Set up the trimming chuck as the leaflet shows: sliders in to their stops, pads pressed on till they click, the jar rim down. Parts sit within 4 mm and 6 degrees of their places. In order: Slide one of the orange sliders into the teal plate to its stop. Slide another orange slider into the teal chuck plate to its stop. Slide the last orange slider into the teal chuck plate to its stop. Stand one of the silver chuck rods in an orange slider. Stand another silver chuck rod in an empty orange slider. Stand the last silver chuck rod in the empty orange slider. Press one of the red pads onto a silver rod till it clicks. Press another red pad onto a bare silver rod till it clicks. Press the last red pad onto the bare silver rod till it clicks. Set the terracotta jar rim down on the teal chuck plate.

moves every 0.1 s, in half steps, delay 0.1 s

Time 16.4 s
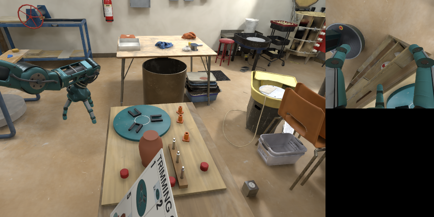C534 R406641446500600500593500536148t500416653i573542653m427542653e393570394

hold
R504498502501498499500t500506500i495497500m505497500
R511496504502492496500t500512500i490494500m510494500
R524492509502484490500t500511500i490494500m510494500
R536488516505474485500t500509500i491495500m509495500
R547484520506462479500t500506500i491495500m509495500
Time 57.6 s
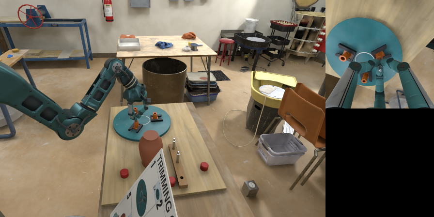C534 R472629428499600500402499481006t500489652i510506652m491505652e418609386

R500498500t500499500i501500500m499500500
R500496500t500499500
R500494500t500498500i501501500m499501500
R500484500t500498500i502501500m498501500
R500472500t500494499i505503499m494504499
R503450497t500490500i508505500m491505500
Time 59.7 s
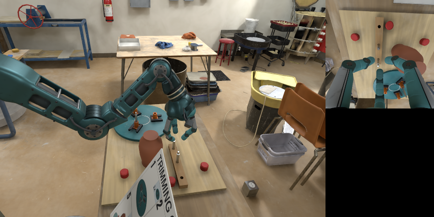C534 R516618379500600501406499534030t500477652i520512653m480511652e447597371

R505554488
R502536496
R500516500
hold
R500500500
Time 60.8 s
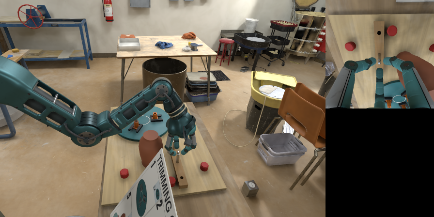C534 R517629377500600500407500536021t500482652i516509653m483510652e443600369

R500532500t500505500i495497500m504498500
R500522500t500505500i495497500m504498500
R500510500t500505500i495497500m504497500
Rt500505500i495497500m504497500
Rt500501500i499499499m502499500
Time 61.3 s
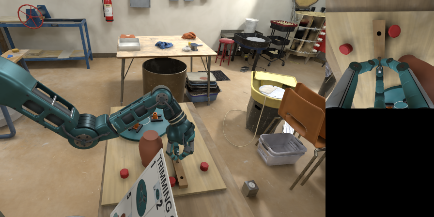C534 R517635377500600500407500536007t500489653i510506654m488507653e441602369

Rt500504498i494496496m505497497
Rt500508495i488493492m511494493
Rt500511493i485491490m514492491
hold
Ri486492491
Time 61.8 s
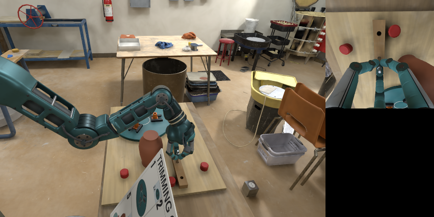C534 R517635377500600500407500536005t500490652i508505652m489506652e441602369

R500498500t500510495
R500486500
R500470500
R500444503
R495422510499498501500
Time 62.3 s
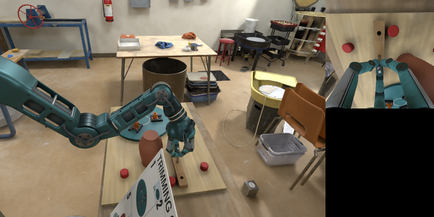C534 R517630377500600500407500536005t500490652i508505652m489506652e442602369

R481418530499492501500
R468426552501486501500
R454452572501480501500
R445478589500476500500
R440494595499474501500
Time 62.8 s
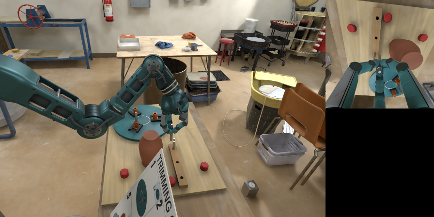C534 R507612393501600500402500522005t500490652i508505652m489506652e443598378

R440502595500474503500
R442504594501474501500
R440504593500474500500
R440504593500474500500
R442504594501474501500
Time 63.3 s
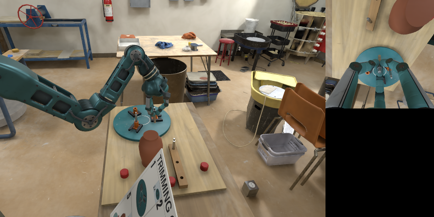C534 R492613416500600499400500499005t500490652i508505652m489506652e436600387

R440504595501474501500
R442502594503474500500
R442504594503474500500
R442506591500474500500
R448514580500478500500
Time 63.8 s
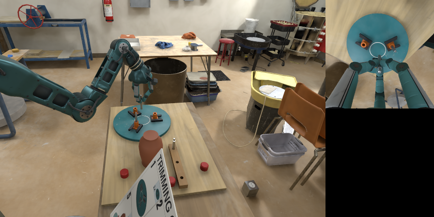C534 R474614445500600500404500472005t500490652i508505652m489506652e425599400

R459522565501482501500
R476526540501488501500
R490526516i487492492m513492492
R497516503
hold
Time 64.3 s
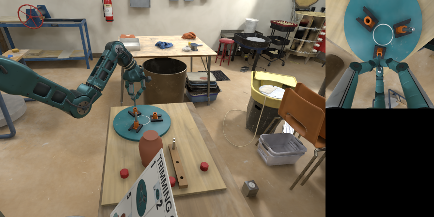C534 R468620455499600500407499463005t500490652i508505652m489506652e421599403

R501500499501500499500
hold
hold
R499500499
R499502499
R499506499
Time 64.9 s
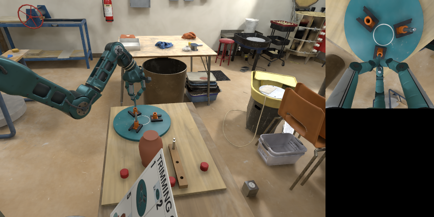C534 R468621454500600500407500463005t500490652i508505652m489506652e421600402

R499508499
R500510500
R500510500
R500510500
R500510500
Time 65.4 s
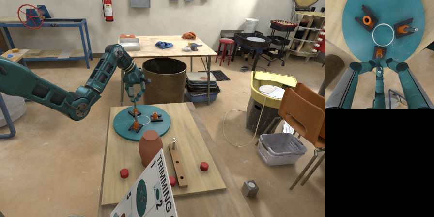C534 R468623454500600500407500463005t500490652i508505652m489506652e420601401

R500510500
R500510500
R500510500
R501510499
R501510499
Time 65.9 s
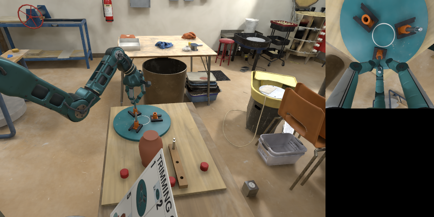C534 R468626454500600500407500463005t500490652i508505652m489506652e420601400

R500510500
R500510500
R500508500
R501506499
hold
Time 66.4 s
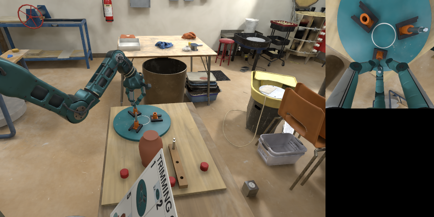C534 R468629454500600500407500463005t500490652i508505652m489506652e419602399

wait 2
Rt500505498i494496497m507495496
R500498500t500501500i499500500m501500500
R500496500t500499500i501500500m499500500
R500494500t500499500i501501500m499501500
R500484500t500498499i502501499m498501499
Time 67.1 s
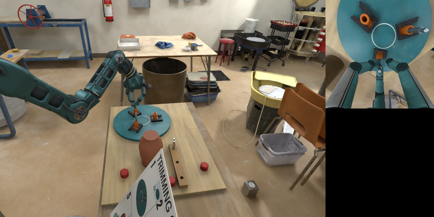C534 R468628454500600500407500463008t500488653i510506653m488507653e419602399

R500472500t500497499i502501499m498501499
R501450499t500491500i508505500m493504500
R507432493t500490500i509505500m493504500
R527436479499504501500
R548452463500508503500t500496500m497502500
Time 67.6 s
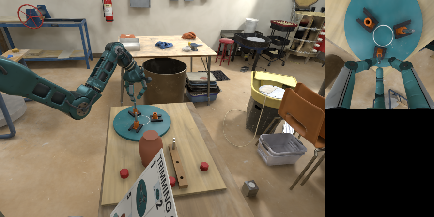C534 R470616453500600500407500464025t500479652i517510652m482510652e424597403

R568478448500510503500i502501500
R582498436500512503500
R582510427500514503500
R577514424500514503500
R571516421499514501500
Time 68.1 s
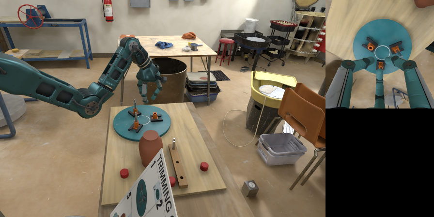C534 R487613439497600500404498473030t500477652i520511652m480512652e434595398

R565516416499514501500
R559514410499512501500
R554514407500512503500
R550516402498514504500
R544518405497514503500
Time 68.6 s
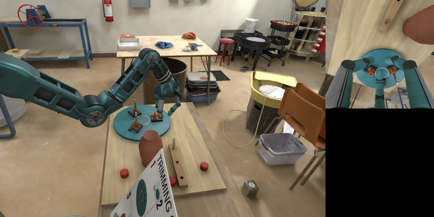C534 R506617412494600500401494487030t500477652i520511652m480512652e444595383

R536524414499510501500
R527532431500508500500
R517532459500506500500
R505528485
R500516497
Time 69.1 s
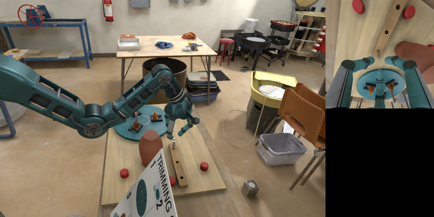C534 R514625394493600500400493495030t500477652i520511652m480512652e445597375

hold
hold
R500506500499498499500t500502500i498499500m502499500
R503514500t500504500i496498500m503498500
R500526500499498501500
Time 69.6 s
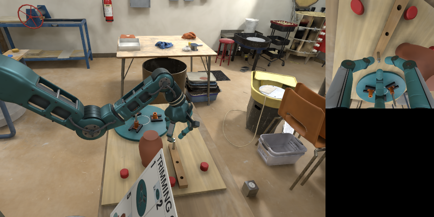C534 R514627394493600499400493494028t500477652i519511652m480511652e444598375

R500536500t500504500i496498500m504498500
R500532500t500504500i496498500m504498500
R500520500t500504500i496498500
R500510500t500504500i496498500m504498500
R500504500t500504500i496498500m504498500
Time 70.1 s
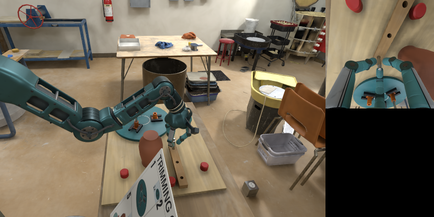C534 R514634394493600499400492493016t500484652i514508652m485508652e442600374

Rt500504500i496498500m504498500
Rt500504500i496497500m504498500
Rt500504500i496497500m504498500
Rt500501500i498499499m501499500
Rt500504497i493496495m506497496
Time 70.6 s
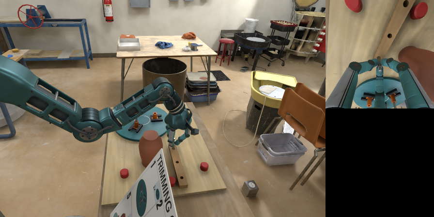C534 R514634394493600499400493493007t500488653i510506653m489506653e442600374

Rt500508495i489493492m511494493
R500498500t500510494i486492491m513492491
R500486500i488493492
R501472501
R499454508i488493493m512493493
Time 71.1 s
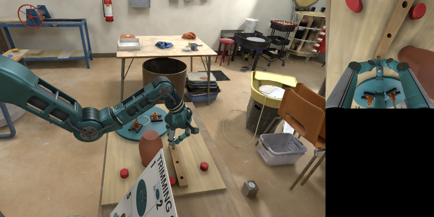C534 R514632394493600499400493493005t500489651i508505652m490506651e443599374

R497442521500498500500
R497446551500494500500
R495462582500490500500
R490474600500490500500
R482482607500490500500
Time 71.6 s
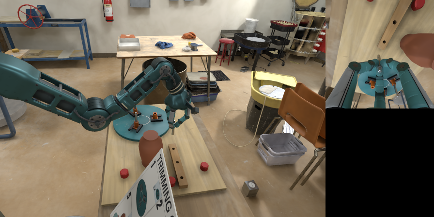C534 R513620410493600499401493487005t500489651i509505652m490506652e447592384

R469484604500488500500
R457486599500488500500
R445486592500488500500
R438488584500488500500
R442498570501490499500
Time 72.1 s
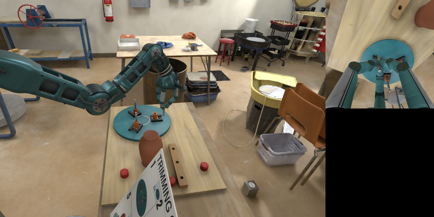C534 R500616437493600497403493476005t500489651i509505652m490506652e442589398

R451512556501494499500
R471522531501496501500
R488524511
R499516501
R501506499500500500500
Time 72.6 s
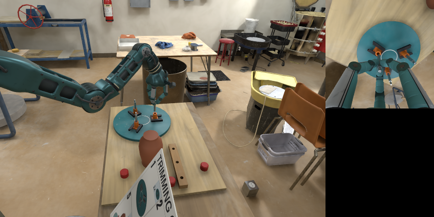C534 R493621445493600498404493473005t500489651i509505652m490506652e437591401

hold
hold
hold
R501502501
R503506500
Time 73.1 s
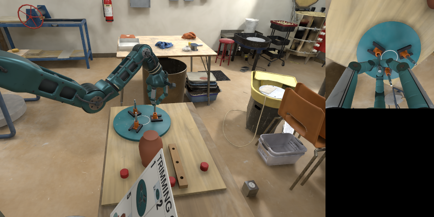C534 R493621445493600498404493473005t500489651i509505652m490506652e437591401

R503508500
R500510500
R499512501
R500512500
R500512500
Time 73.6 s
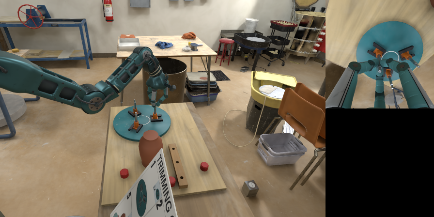C534 R494624445493600498404493473005t500489651i509505652m490506652e437592400

R499510499
R499510499
R500510500
R500510500m512492493
R499510499i489493493m512492493
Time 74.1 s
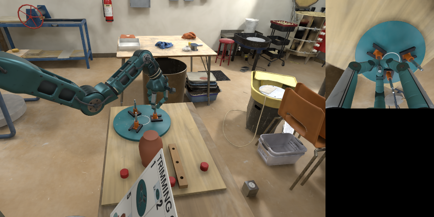C534 R493627445493600498404493473005t500489651i509505652m490506652e436593399

R499510499i489493493m512492492
R500506500i489493493m512492492
R500504500i489493493m512492492
Ri489493493m511492493
Ri489493493m511492493
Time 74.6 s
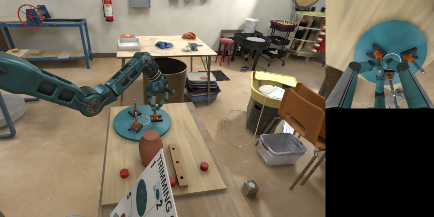C534 R493629445493600498404493473005t500489651i509505652m490506652e435593399

Ri489492493m511492493
Rt500507497i491494495m509494495
R500498500t500502499i497498498m503498498
R500496500t500499500i501500500m499500500
Rt500499500i501501500
R500494500t500498500i502501500m499501500
R500484500t500498500m498501500
R500472500t500494500i506503500m495503500
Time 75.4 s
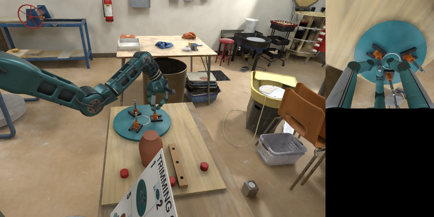C534 R493627445493600498404493473010t500486652i511506652m488507652e436593399

R501458499t500489500i511506500m490506500
R505448493500502500500t500484500i515509500m486508500
R517456474499508499500t500484500i516509500m485509500
R534474451499514499500
R548494431499518499500
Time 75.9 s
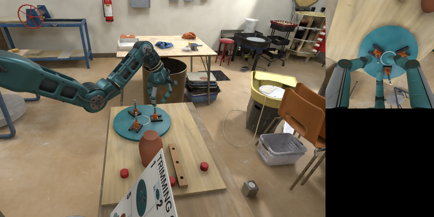C534 R497616439494600498403494478049t500467652i528516652m472516652e440590399

R558508417500522497500
R559518413500524497500
R559522413499524499500
R559522413499524499500t500499500
R559520413499524496500
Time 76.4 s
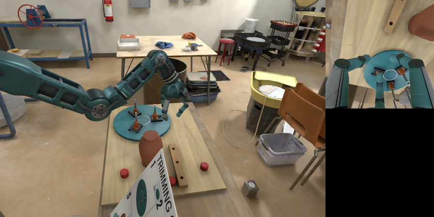C534 R512620418495600498400495498054t500465652i531518652m470518652e445591390

R559520413499524496500
R559522413500524497500
R561522414500524497500
R559522413499524496500
R559520413500524494500
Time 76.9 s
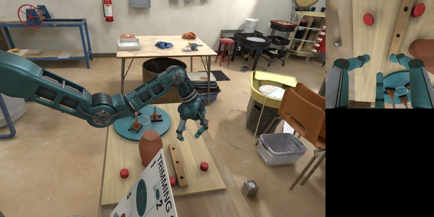C534 R528626394497600499402498521054t500465652i531518652m469518652e452589379

R558524417502524496500
R550530429500520497500
R538534443499516499500
R522532467499510499500
R509526489
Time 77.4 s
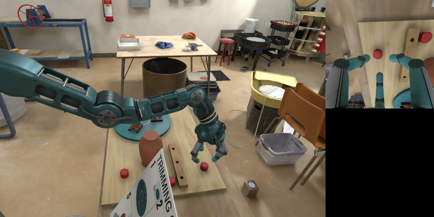C534 R542635374499600500408499539054t500464652i531518652m469518652e461581370

R501516499
hold
hold
hold
R500506500t500505500i496498500m504498500
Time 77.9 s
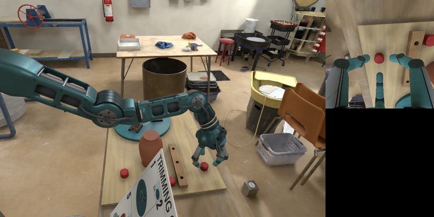C534 R542637374500600500408500540054t500464652i531518652m469518652e461581369

R501514501501500499500t500510500i491495500m509495500
R501526501t500511500i490494500m509495500
R500532500t500511500i490494500m510494500
R500528500t500502499i497498499m503498499
R500520500t500505498i493496497m508496497
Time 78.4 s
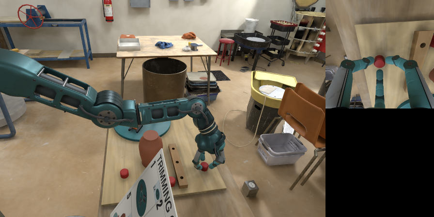C534 R542643374500600500408500540029t500478652i520511652m480512652e461581369

Rt500502500i498499500m502499500
Rt500503500i497498499m503498499
Rt500506498i492495497m507496497
Rt500510496i487493494m512493494
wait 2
R500490500
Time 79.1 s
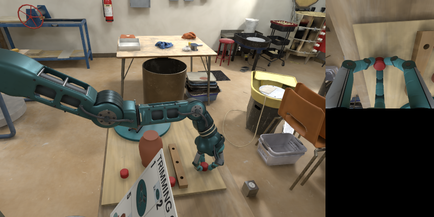C534 R542644374500600500408500540025t500479652i518510651m482510651e461581369

R499476501
R491460514500498500500
R480448529500494500500
R464448550500488500500
R453454568500484500500
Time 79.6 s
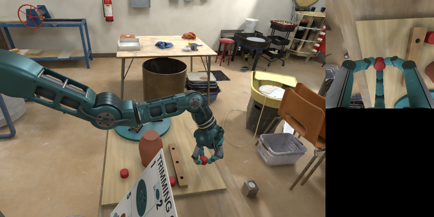C534 R540636377501600500407500538025t500479652i518510651m482510651e459584371

R446464577499482501500
R444470582499480501500
R444472582501480501500
R444472582501480501500
R444472582500480503500
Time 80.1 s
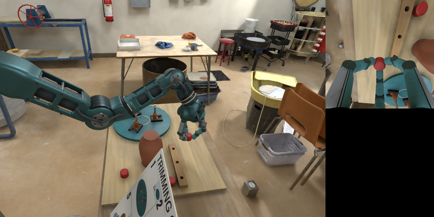C534 R524625400501600500402501519025t500479652i518510651m482510651e449592381

R444472582500480503500
R444472582500480500500
R443474580500480500500
R443472580501482501500
R445472580501482501500
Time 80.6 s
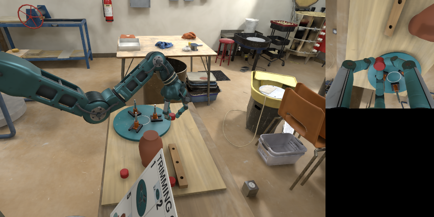C534 R509618422501600500400501500025t500479652i518510651m482510651e442592392

R445474580500480500500
R446478577500480500500
R456490565501484501500
R467504550501488501500
R480514529
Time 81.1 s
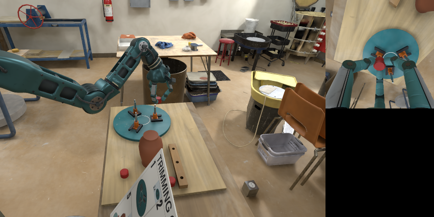C534 R495613442500600500401501484025t500479652i518510651m482510651e437591401

R492520509500498500500
hold
R500504500
hold
hold
hold
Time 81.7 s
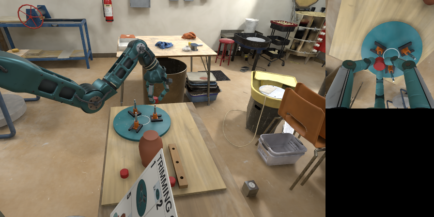C534 R493616445501600500402501482025t500479652i518510651m482510651e435592401

R501502499
R501506499
R500510500
R499510499
R499510499
R500510500
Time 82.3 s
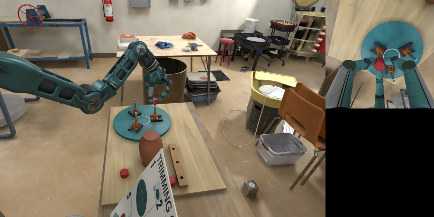C534 R493618445500600500402500482025t500479652i518510651m482510651e435593401

R500510500
R500510500
R500512500
R500512500
R500508500
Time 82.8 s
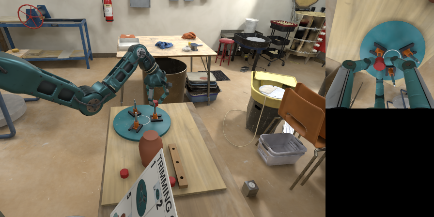C534 R493621445500600500402500482025t500479652i518510651m482510651e434593400

R500506500
hold
hold
hold
R500504500t500518490i479488487m521488488
R500508500t500529482i466481474m533481475
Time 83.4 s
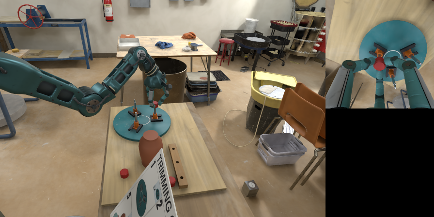C534 R493622445501600500402501482025t500479652i518510651m482510651e434594400

R499510499t500533478i462479468m537478469
R499514499
R499518499
R499524499
R500528500
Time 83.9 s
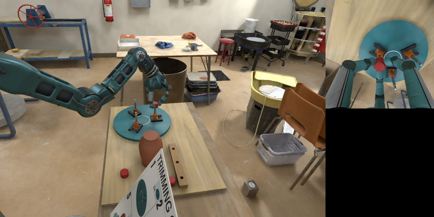C534 R493623445501600501402502482023t500480650i517510650m483510650e433595399

R500532500
R499530499i464480471m535479472
R497532497t500531481i464479470m536479471
R499532499
hold
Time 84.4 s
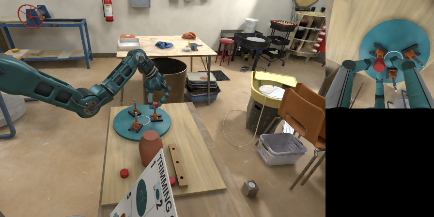C534 R493624445502600502402502482021t500480650i516509649m484509649e433595399

hold
hold
R497522497t500517492i480488488m520488489
R497514497t500501500i499500500m501500500
R499508499t500499500i501500500m500500501
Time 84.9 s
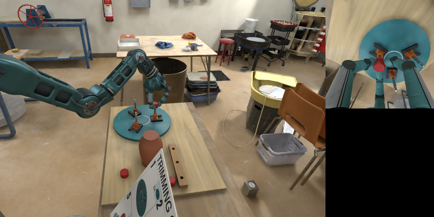C534 R493624445502600502402502482022t500480650i516509649m484509649e433595399

R499502499t500499500m499500500
R500496500t500499500i501501500m499500500
R500492500t500498500i501501500m499501500
R500484500t500490500i510506501m491505501
R500474500t500487501i512507502m488507502
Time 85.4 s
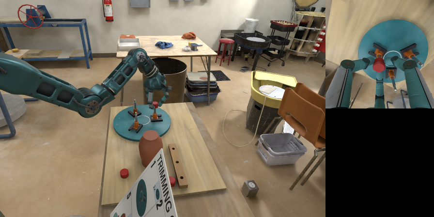C534 R493624445500600500402500482028t500476651i518511650m481511650e433595399

R501468499501504501500t500490501i510506502m490506502
R500468494501508501500t500496501
R491470478501514501500
R480472462503520500500
R461478438503522497500
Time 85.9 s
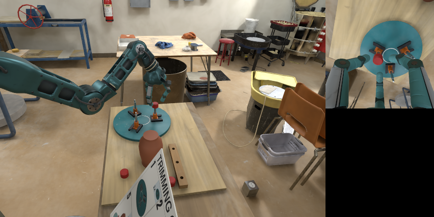C534 R491615442500600502401500490053t500465652i530517652m470517652e434594399

R447482422503520492500
R440486414502518487500
R437490411501514489500
R439498410499514493500
R443506409500516494500
